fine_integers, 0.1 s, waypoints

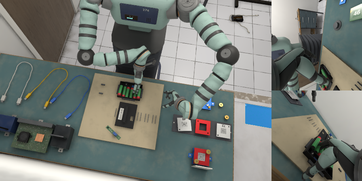R 347 44 32, 3 -9 -100, 100 -1 3, 81, tips 13 -11 103, 18 95 102, 0 91 105. L 435 205 100, 5 -67 -74, 100 -1 7, 50, tips 12 3 105, 12 -82 105, 6 -37 62. Base. Camera 842 96 1200, -36 -4 -93, -17 99 2
34746,4387,3200,21732,21528,-613,8060,1292,-1070,10319,1835,9486,10180,13,9135,10455,43517,20518,9959,18029,17439,-6154,4999,1241,300,10462,1228,-8227,10534,567,-3692,6200,0,0,0

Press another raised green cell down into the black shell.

34610,4305,1549,21899,21657,-816,7740,1326,-1069,10343,1743,8604,10525,363,8844,10573,43692,20518,9759,18004,17447,-6243,5014,1239,410,10458,1235,-8190,10537,568,-3679,6114,25,-10,3
